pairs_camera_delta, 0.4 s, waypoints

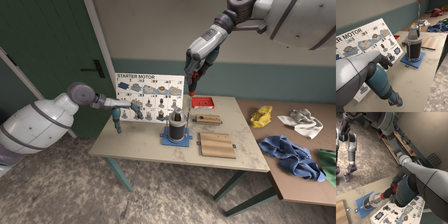R 100 -125 467, -11 66 74, -87 29 -39, 11, tips 13 37 152, 23 81 155, 9 56 78. L -197 56 646, 23 83 50, -65 51 -55, 111, tips 21 8 153, 34 -123 155, 9 -124 154. Base. Camera 609, 0 -73 -69

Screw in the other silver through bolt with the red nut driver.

R: position x=+0 y=+0 z=+0 rotation rx=-0.6 ry=-0.1 rz=-0.2 grip=-11 thumb thumb_x=+9 thumb_y=+15 thumb_z=-3 index index_x=+3 index_y=-16 index_z=-5 middle middle_x=+0 middle_y=+0 middle_z=-1 | L: position x=+0 y=+0 z=+0 rotation rx=-0.2 ry=+0.3 rz=-0.6 grip=+1 thumb thumb_x=+0 thumb_y=-1 thumb_z=+0 index index_x=+0 index_y=+0 index_z=+0 middle middle_x=+0 middle_y=+0 middle_z=+0 | base forward=+0 left=+0 turn_left=+0.0
